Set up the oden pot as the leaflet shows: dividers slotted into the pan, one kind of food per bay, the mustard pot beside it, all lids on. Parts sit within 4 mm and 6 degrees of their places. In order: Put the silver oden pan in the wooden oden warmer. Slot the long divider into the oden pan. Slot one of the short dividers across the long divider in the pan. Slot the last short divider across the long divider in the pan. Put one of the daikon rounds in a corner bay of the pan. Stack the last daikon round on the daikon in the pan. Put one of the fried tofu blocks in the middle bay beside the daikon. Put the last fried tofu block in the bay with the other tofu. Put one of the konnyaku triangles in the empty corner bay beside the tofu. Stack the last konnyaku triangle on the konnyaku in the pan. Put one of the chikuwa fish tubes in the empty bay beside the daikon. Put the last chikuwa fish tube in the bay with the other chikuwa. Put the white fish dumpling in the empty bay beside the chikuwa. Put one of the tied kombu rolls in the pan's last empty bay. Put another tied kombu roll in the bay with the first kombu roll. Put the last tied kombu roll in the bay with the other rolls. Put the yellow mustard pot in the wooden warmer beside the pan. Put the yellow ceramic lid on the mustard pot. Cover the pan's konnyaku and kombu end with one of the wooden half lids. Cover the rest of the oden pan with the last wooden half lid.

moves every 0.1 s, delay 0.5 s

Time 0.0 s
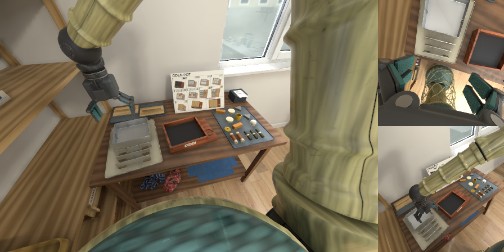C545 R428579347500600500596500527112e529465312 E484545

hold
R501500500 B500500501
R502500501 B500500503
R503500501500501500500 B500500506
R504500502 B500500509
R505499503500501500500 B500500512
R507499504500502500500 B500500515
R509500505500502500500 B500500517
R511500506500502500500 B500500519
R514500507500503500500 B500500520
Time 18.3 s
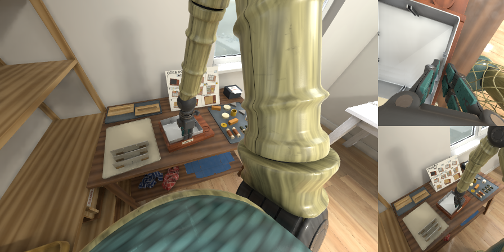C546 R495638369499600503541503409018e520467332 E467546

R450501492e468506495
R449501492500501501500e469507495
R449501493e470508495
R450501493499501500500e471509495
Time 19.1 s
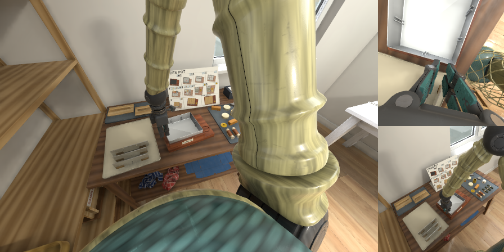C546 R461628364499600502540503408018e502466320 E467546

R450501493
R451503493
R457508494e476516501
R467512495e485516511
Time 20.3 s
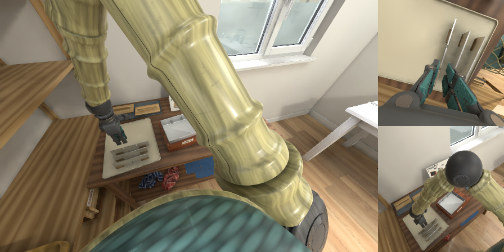C546 R407635357500600501537501407018e469482316 E467546

R508516503500500499500
R510524504
R509526503
R507523502499500500500
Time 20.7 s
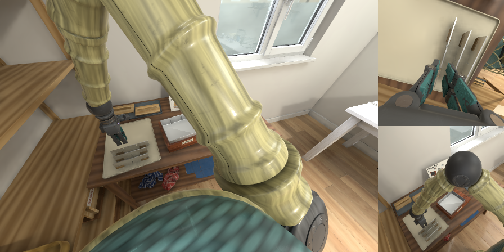C546 R407635357499600501537501407018e470482317 E467546

R503517501e496510511
R501513500e496508507
R500508500e496505503
R500504500e498502501
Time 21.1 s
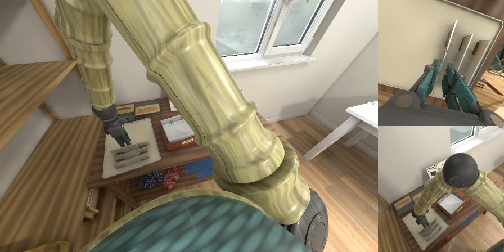C546 R410640358500600501537501407018e467485320 E467546

Re499501500
hold
hold
R500499499500500500482
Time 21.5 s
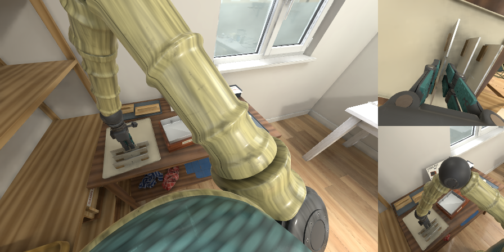C546 R412650359500600500537500407018e465490324 E467546

hold
hold
hold
R500497500
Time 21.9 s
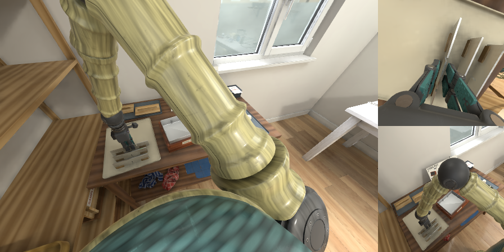C546 R412652359500600500537500407018e464491325 E467546

R500491500
R500483500
R500475500
R502468501e518480491
R508460503500501500500e526475491
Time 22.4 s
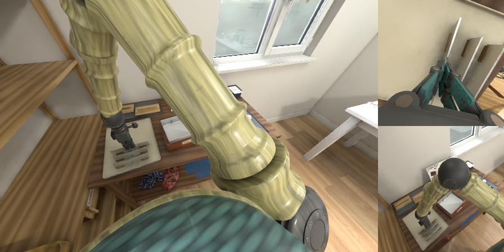C546 R412651359500600500537500407003e465491324 E467546

R517456507e532472492
R528460512500502500500e536473495
R537469516500503499500e537478499
R543478519e536482504
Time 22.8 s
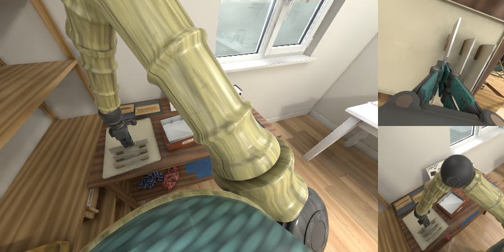C546 R412645359500600500537500407003e468486322 E467546

R546485520500502499500
R547491521500503500500
R548496521
R548499521500502499500e531495511
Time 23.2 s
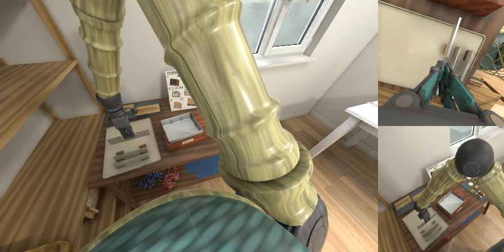C546 R420627362499600501535501406003e481475318 E467546

R548500520500503499500e531496512
R549500521500503499500
R548501521
R548501521500502499500
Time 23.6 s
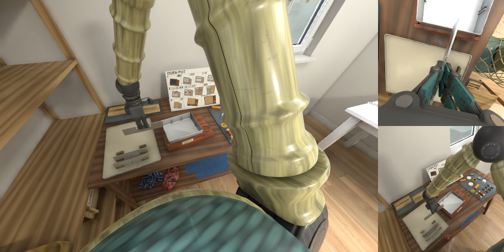C546 R440620371499600500531501405003e497468321 E467546

R546504520e527501511
R540512517501502500500e522505515
R530518513e511508516
R515518507e500509514
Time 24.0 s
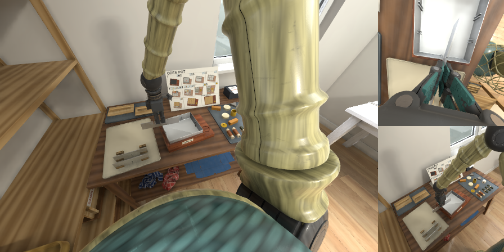C546 R462619380499600500528500404003e512466326 E467546

R504514502500500499500
R500507500
hold
hold
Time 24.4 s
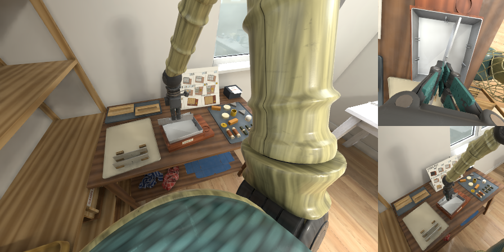C546 R482622388499600500525500403003e524467332 E467546

hold
hold
R500502499
R500505499499500499500
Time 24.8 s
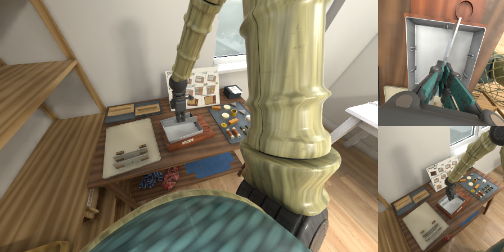C546 R486628390500600500525500403003e524470336 E467546

R500506500499498499500
R499505501500495500500
R500504500500491500500
R500504500500488500500
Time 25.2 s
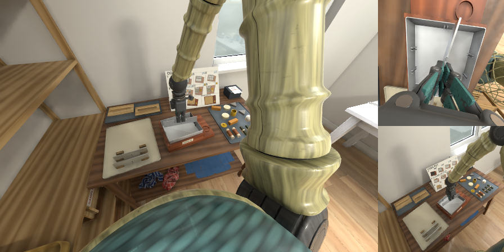C546 R486628390500600500525500403003e524470336 E467546

R499505501500491500500
R499505501500496500500
R499504500
R500503499
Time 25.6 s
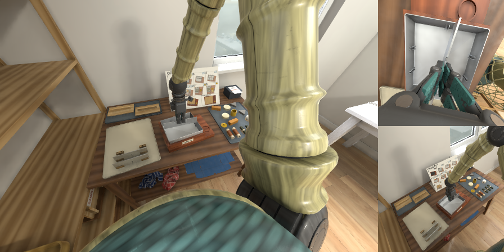C546 R486631390501600499528499404003e523471338 E467546

R500502499
R501501498
hold
R501501498
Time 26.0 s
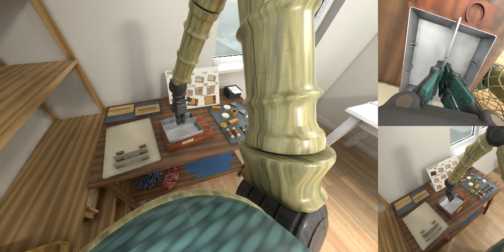C546 R486633391501600499540499408003e524473341 E467546

hold
R501501497
R500500498
R500500499500500500500
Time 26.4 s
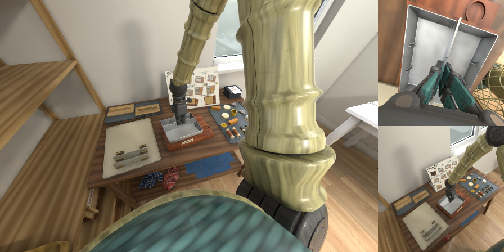C546 R486634390500600499540499408003e524473342 E467546

R500502500
R499504501
R499505501
R499505500
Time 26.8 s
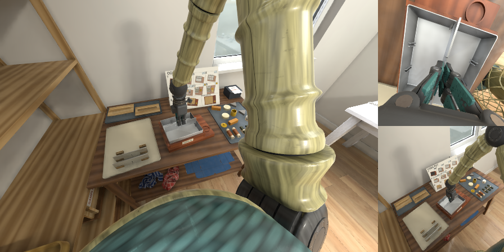C546 R486634390500600500540500409003e524473341 E467546

R500505500
R500505500
R500505500
R500504500
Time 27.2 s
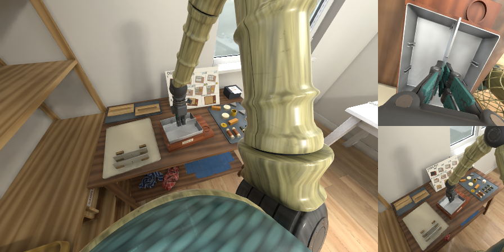C546 R486636390501600500540499409003e523474342 E467546

R500504499
R499505499
R499505500e500504505
R500505500
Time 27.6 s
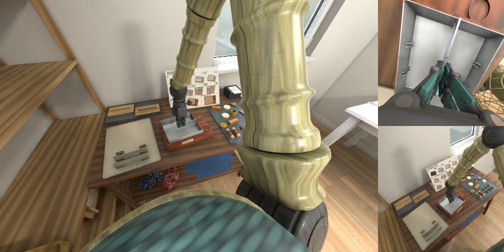C546 R486638390500600500540499409003e522475344 E467546

R500505500
R500505500
hold
hold
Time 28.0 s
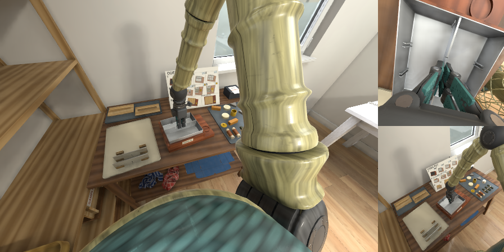C546 R486641390501600500540499409003e520477345 E467546

hold
hold
R500501499500500500512
hold
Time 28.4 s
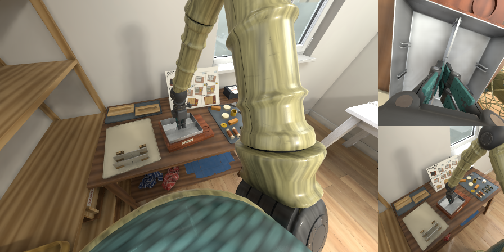C546 R486643390500600500540499409003e520478347 E467546

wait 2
R500496500
R500489500
R499479499
R496467498
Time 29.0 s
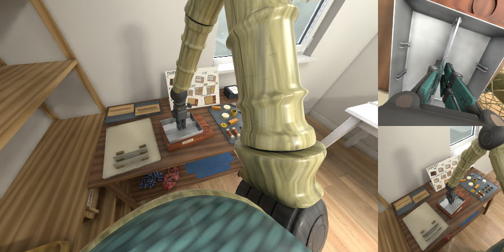C546 R486643390500600500540500409017e520478347 E467546

R488465492e508482477
R472478483e491488480
R459491476e474494483
R454498473500501500500e467498484
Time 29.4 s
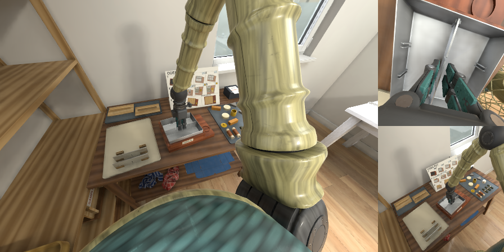C546 R486641390500600500540499409018e521477346 E467546

R454500472e466500485
R455501471500501500500e467501486
R455502472e468502486
R453502472499501501500
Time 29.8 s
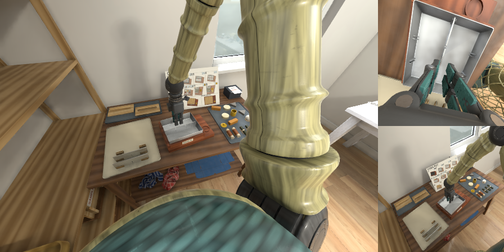C546 R480629387500600500540500409018e521470337 E467546

R454501472
R455500473500501501500
R454501473
R453501473500501501500e473506484
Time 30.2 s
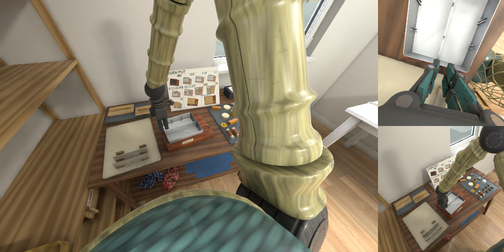C546 R459628374501600501539500408018e506469329 E467546

R455503473e474508486
R460507476500501501500e474510487
R468511481e476511492
R481514489e482511499
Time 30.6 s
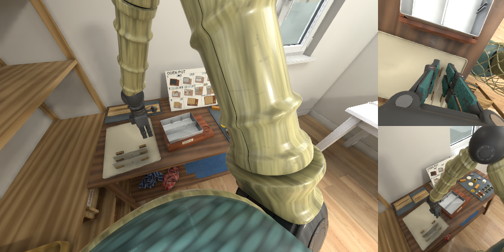C546 R439629362501600500538500407018e491471320 E467546

R493513496e490508503
R499507499e497504503
Re500501502
hold
